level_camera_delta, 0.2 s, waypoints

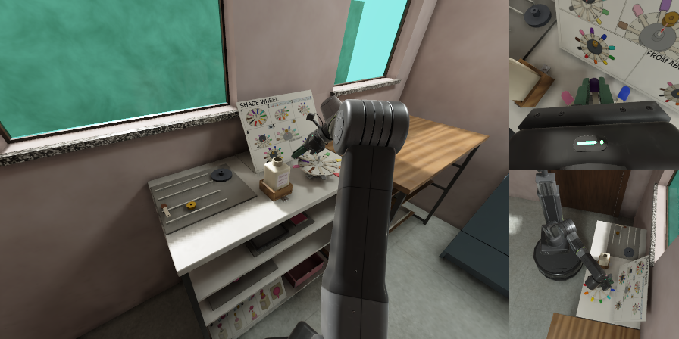R 172 420 746, -63 73 25, 37 0 93, 17. Base. Head 42 34. Camera 496, 0 55 83, 100 0 0

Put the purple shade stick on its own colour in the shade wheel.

R500505500500500500484 B500500500
